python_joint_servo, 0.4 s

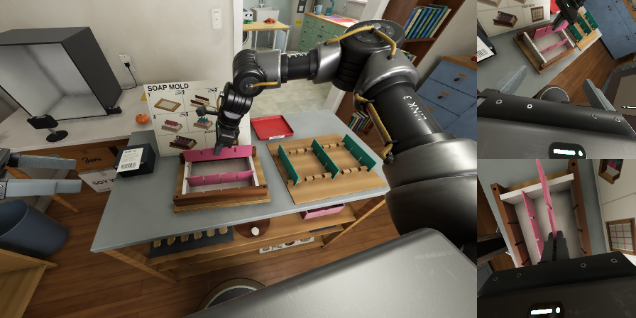R joints 107 21 -108 97 -56 15 -90, 556 -66 136, 6 34 -94, 99 -16 1, 4. L joints 81 70 -40 138 -65 27 -54, 397 228 311, 23 -75 -63, -82 -50 29, 110. Torso joints 726. Base. Camera 127 -21 560, 65 -19 -74, -28 -96 0
right.servo_j([1.862, 0.367, -1.876, 1.701, -0.973, 0.254, -1.570])
right.gripper.move(0.004)
left.servo_j([1.410, 1.219, -0.694, 2.402, -1.135, 0.476, -0.946])
left.gripper.move(0.110)
torso.move(0.726)
base.move(0.000, 0.000, 0.000)

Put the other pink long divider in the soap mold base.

right.servo_j([1.832, 0.360, -1.887, 1.691, -0.959, 0.235, -1.584])
right.gripper.move(0.000)
left.servo_j([1.409, 1.221, -0.694, 2.402, -1.133, 0.476, -0.946])
